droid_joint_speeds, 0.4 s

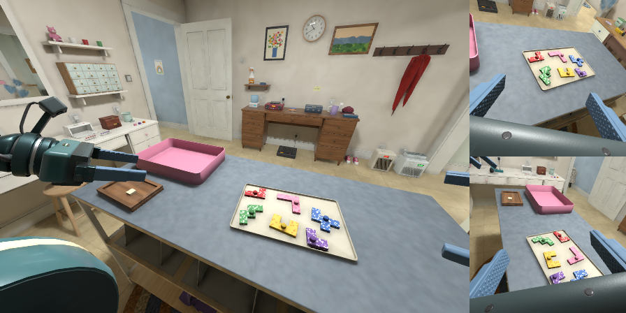R joints 15 69 14 134 119 -55 136, 363 -177 324, 39 88 -28, 88 -28 38, 110. L joints -31 52 84 138 -65 81 -1, 290 349 305, 74 -49 -45, -49 -86 14, 110. Torso joints 382. Base. Camera 113 36 487, 80 35 -48, 40 -92 0

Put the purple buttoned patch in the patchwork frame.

[-0.01, -0.01, 0.01, 0.00, 0.00, -0.01, 0.00, 0.00, 0.00, 0.00, 0.00, 0.00, 0.00, 0.00, 0.01, 0.00, 0.000, 0.018, -0.019, 0.019]
